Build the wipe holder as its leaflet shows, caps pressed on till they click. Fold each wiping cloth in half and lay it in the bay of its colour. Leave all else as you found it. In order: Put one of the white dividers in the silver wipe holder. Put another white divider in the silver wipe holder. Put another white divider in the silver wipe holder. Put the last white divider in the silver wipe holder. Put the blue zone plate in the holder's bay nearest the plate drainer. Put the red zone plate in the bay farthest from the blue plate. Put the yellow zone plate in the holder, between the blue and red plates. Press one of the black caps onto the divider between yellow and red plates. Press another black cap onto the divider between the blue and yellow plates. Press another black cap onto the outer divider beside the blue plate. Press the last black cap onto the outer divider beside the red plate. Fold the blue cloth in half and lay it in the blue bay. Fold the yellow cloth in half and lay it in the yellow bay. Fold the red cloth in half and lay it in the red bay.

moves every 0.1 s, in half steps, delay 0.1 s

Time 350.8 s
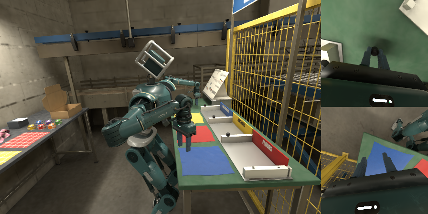C517 R524606417499600500449499586046e454571395 L591633669500600500502500600020e518565656

L504432445
L509460421
L509482407
L510492400
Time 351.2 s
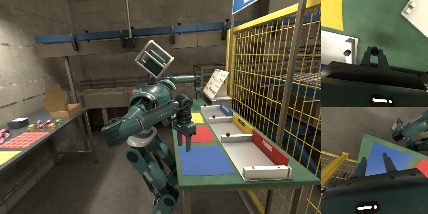C517 R524606417499600500449499586046e454571395 L592618658501600501502499600020e516564656

L510494400
L510494400
L511494401
L514496401499498501500
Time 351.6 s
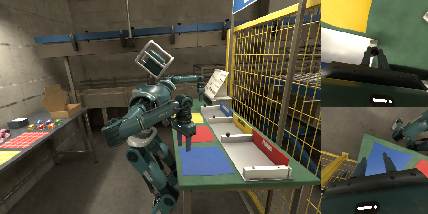C517 R524606417499600500449499586046e454571395 L594616635501600501502499600020e521565656

L517500401500496500500
L519502402500496500500
L520502404500496500500
L521500402500496500500
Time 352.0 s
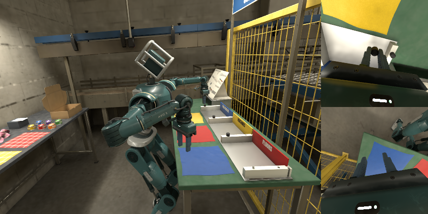C517 R524606417499600500449499586046e454571395 L597616613500600501500499600020e534571653

L520502401500496500500
L520502401499496499500e575524456
L521502402499496499500
L521500402500494500500
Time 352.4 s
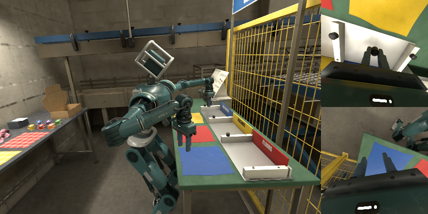C517 R524606417499600500449499586046e454571395 L602616591500600501496499600020e551577644

L519502402500494500500
L520502401499496499500
L521502402499496499500e561502428
L520502404500496500500e555490428
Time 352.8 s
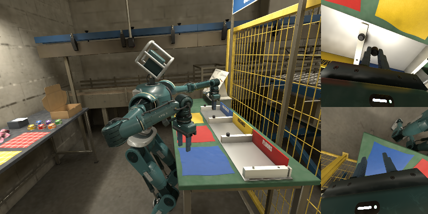C517 R524606417499600500449499586046e454571395 L606616569500600500492500600020e566582630

L520502404499496499500e550480428
L520502401499494499500e545478424
L520500401499494499500
L521502402499496499500
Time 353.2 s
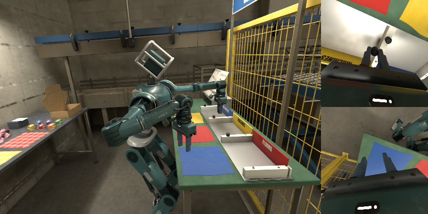C517 R524606417499600500449499586046e454571395 L610617547500600500488500599020e578578613

L520502404500496500500
L520500404500494500500
L520500401
L521502402500496497500
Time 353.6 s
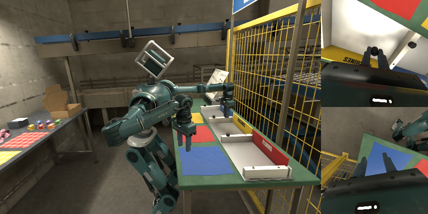C517 R524606417499600500449499586046e454571395 L614617525499600501484499599020e585578592

L521502402500494497500
L521500402499494499500e494480398
L520500404499496499500
L516500422
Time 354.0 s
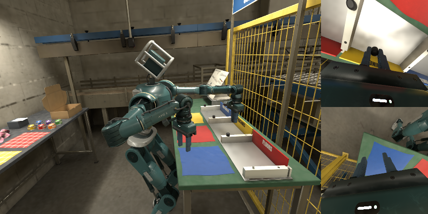C517 R524606417499600500449499586046e454571395 L618617503500600501480499598020e585575569

L513500445497498497500
L510500473
hold
L500500500500500500500
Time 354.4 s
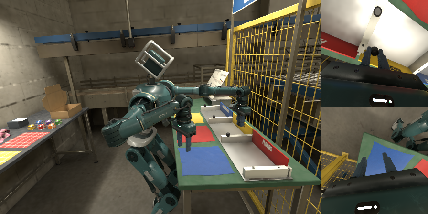C517 R524606417499600500449499586046e454571395 L621617490500600500479500598020e581573554

hold
hold
B501497498
B502492495
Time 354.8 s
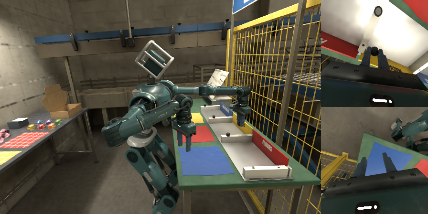C517 R524606417499600500449499586046e454571395 L621617490500600500479500598020e581573554

B503487491
B504482487
B505477484
B506472482
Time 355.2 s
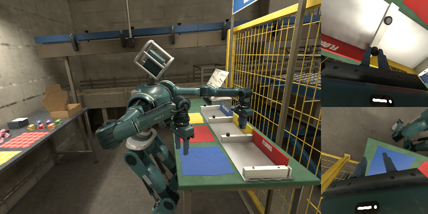C517 R520606409499600500452499588046e450571390 L619617479500600500482500598020e582573546

B507469479
B507467477
B507466477
L500500500 B507465476
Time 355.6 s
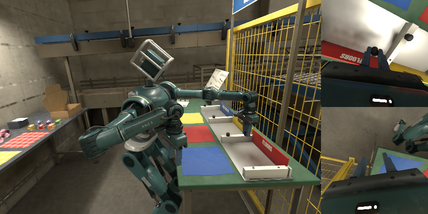C517 R510606392499600500458499591046e440571379 L614617455500600500489500599020e581573525

B508465476
B508466476
B507467478
B506470480
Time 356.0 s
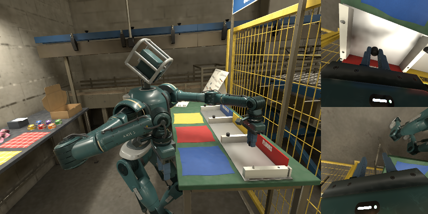C517 R498606374499600501464499593046e427571366 L606618430500600500496500600020e579573502

B506473482
B505478484
B504482487
B503487491
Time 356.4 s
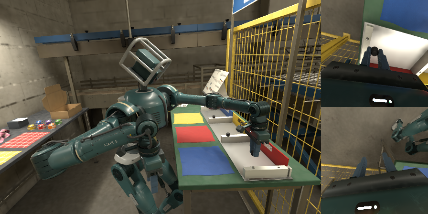C517 R489606362499600501469499595046e417571357 L600618411500600500501500600020e576573484

B502493495
hold
hold
hold
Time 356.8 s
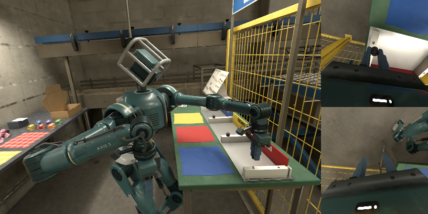C517 R486606359499600501471499596046e413571354 L598617407500600500503500600020e575573478

hold
L499510499
L497522497
L499526496
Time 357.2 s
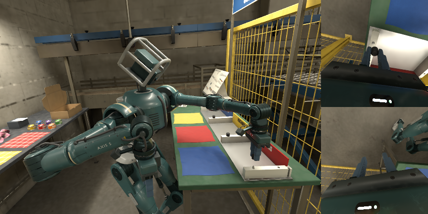C517 R486606359499600500471499596046e413571355 L598619407500600500503500600020e575573478

L499524496500498500500
L499524499
L499524499
L500514500
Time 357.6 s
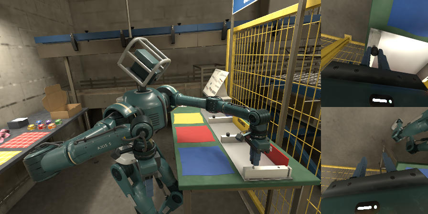C517 R486606359499600500471499596046e413571354 L597625406500600500502500600020e574576478

L500504500
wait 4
L501502501
L503504500
L501506499
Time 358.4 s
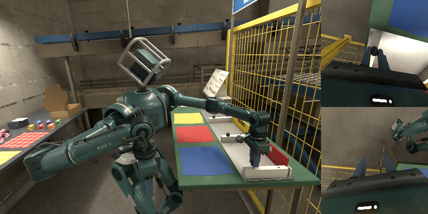C517 R486606359499600501471499596046e413571354 L598626406500600500502500600020e574577478

L500506500
L500506500
L500506500
L500506500
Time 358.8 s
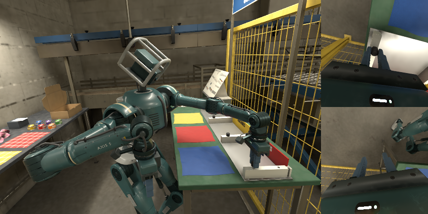C517 R486606359499600500471499596046e413571354 L598627406500600500502500600020e574578478

L500510500
L500512500
L500500500
hold
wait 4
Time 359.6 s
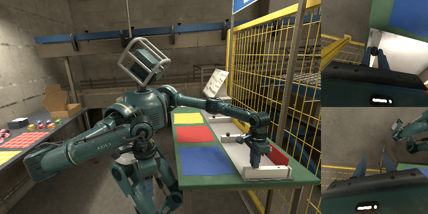C517 R486606359499600500471499596046e413571354 L598627406500600500502500600020e574578478

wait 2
L499500499
hold
L499500499
L499502499
hold
L500504500
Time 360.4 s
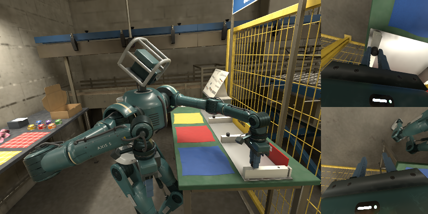C517 R486606359499600500471499596046e413571354 L597627406500600500502500600020e574578478

hold
L501504501
L501504501
L500506500
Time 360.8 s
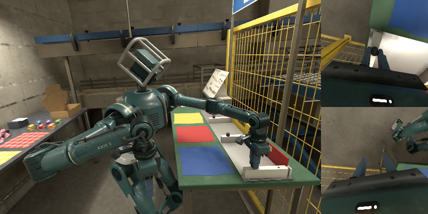C517 R486606359499600500471499596046e413571354 L597628406500600500502500600020e574578478

L499506501
L500506503
L501504501
L501504501501500501500
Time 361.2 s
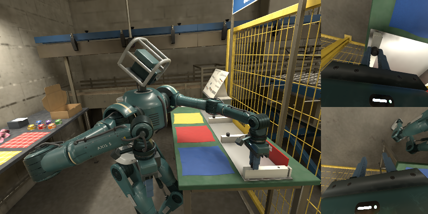C517 R486606359499600501471499596046e413571354 L597629406501600500502500600020e574579478

L499504501
L499506501
hold
hold
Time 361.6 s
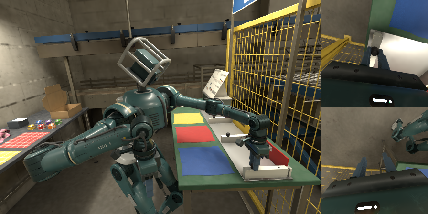C517 R486606359499600500471499596046e413571354 L597630406500600500502500600020e574579478

L501508501
L501512501
L500516503
L500520503
L500520503
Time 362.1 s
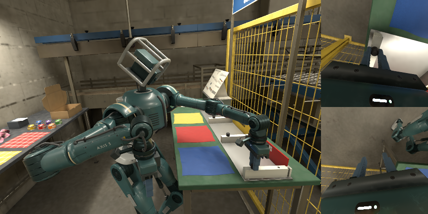C517 R486606359499600500471499596046e413571354 L597630406500600500502500600020e574580477

L500522503
hold
L500524503
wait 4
L501506501
L500510503
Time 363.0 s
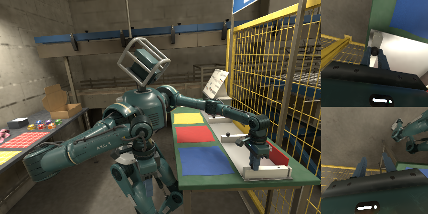C517 R486606359499600500471499596046e413571354 L597630406500600499502501600020e574580477

L500506503
L500500503
L500496503
L500494503
